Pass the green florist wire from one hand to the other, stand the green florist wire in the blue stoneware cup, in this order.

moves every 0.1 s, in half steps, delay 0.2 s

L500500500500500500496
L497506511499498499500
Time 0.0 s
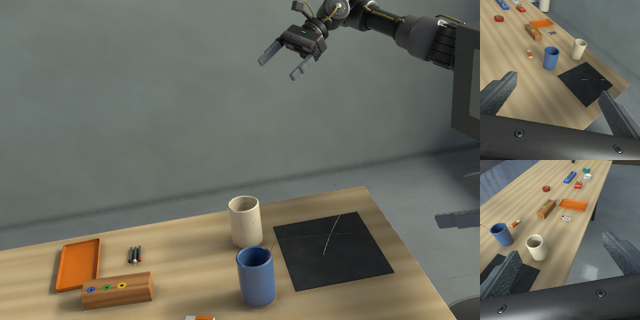C528 R508615583426545451440488579110e565602674 L565619425429542556561498579110e667624385

L491518528499496496490
L483534555496492490500
L475548576496488487493
L472556590493486484500
L469562595493486484493
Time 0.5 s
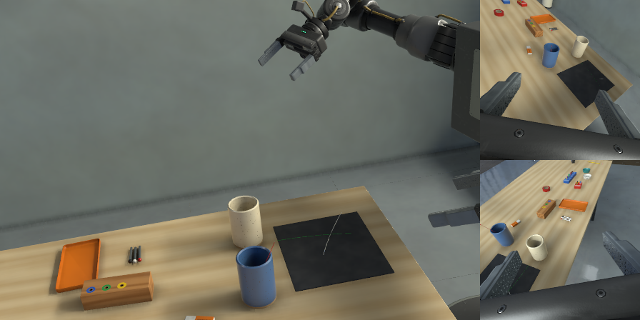C528 R509615583426545451440488579110e565602674 L562624434428547551557497582093e662626385

L469562598492486483500
L468562600492484483492e392496523
L469562601492484483500e393470527
L471562600493484484493e393452535
L471562600493486484500e389438545
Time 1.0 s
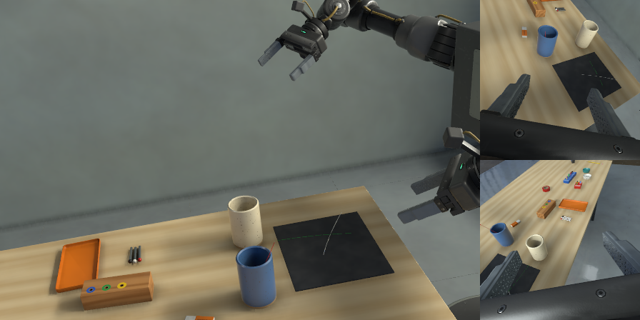C528 R508615583426545451440488579110e565602674 L555640457430560539546495589078e638626390

L471562600492486483493e384428558
L471562600492486483500e379422573
L472562598493484481493e379418593
L472562598493484481500e383426606
L472562598492484483493e388434620
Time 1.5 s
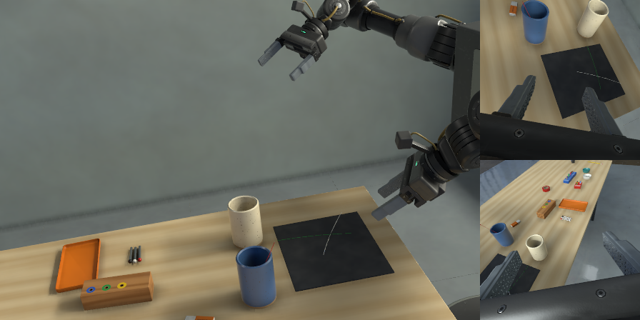C528 R508615583426545451440488579110e565602674 L547655482435571527534494594057e610609405

L472562598492484483500e395452633
L472562598492484483493e406456645
L473560597493486484500e421478641
L472560598493486484493e431492643
L473562600493484484500e440508646
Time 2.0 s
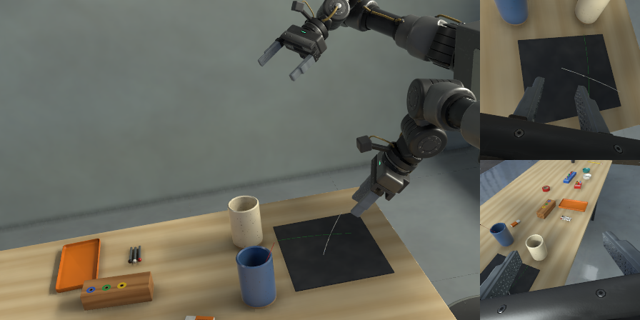C528 R508615583426545451440488579110e565602674 L540670505444581514520497598043e586598437

L473564597493484484500e451520643
L478574581495488486500
L486586555496492490500
L492582527
L498568507500498500497
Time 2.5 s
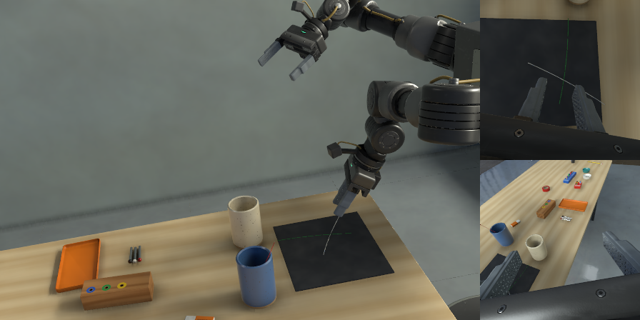C528 R508615584426545451440488579110e565602674 L534687526453588504509500600036e575605467

L500540500500500500497
L503518500
hold
hold
hold
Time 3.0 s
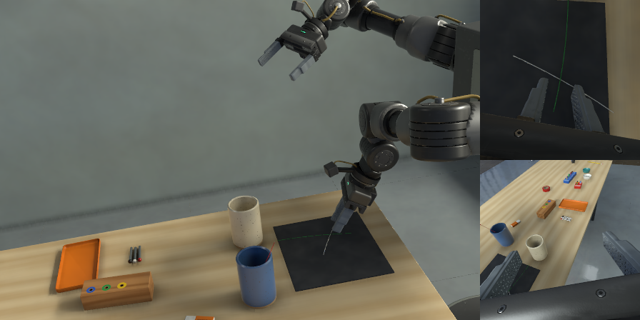C528 R508615583426545451440488579110e565602674 L534696527453588503508501600033e574612469

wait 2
L500500500500500500479
L500502500
L500506500
L500510500
L499510501
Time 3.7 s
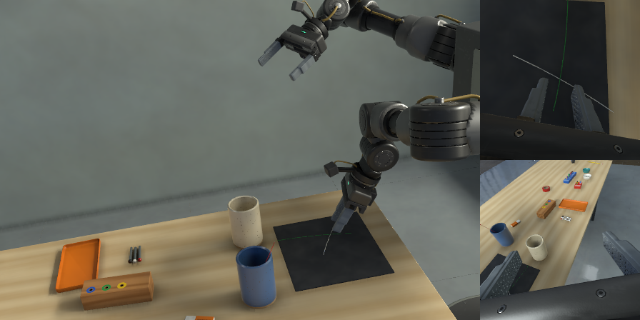C528 R508615583426545451440488579110e565602674 L534697527453588504508500600026e574612469

L497510500
L497510500
L499510499
L500510500
L500510500
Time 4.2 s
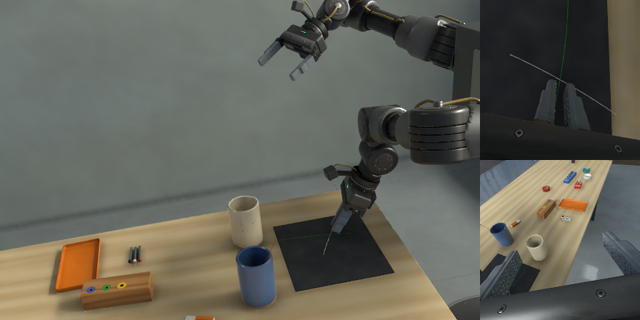C528 R508615583426545451440488579110e565602674 L534699527453588504508500600012e574614469

L501512501
L500512500
L503512500
L501512499
L500500500
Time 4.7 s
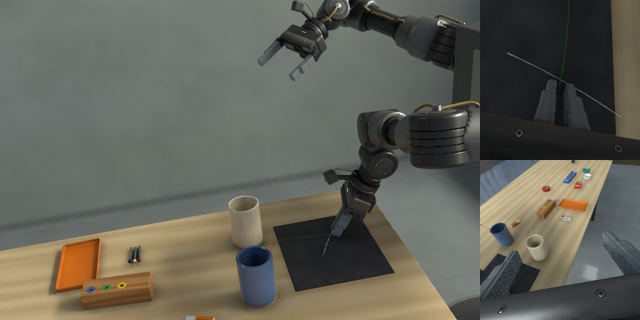C528 R508615583426545451440488579110e565602674 L534702527453588503508501600012e574616470

hold
hold
hold
hold
hold
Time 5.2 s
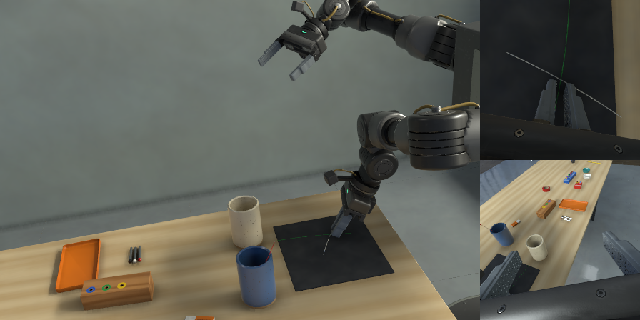C528 R508615583426545451440488579110e565602674 L534702527453588504508500600012e574616469

L501500499503498500497
hold
hold
L501500499500500500497
hold
L500500500
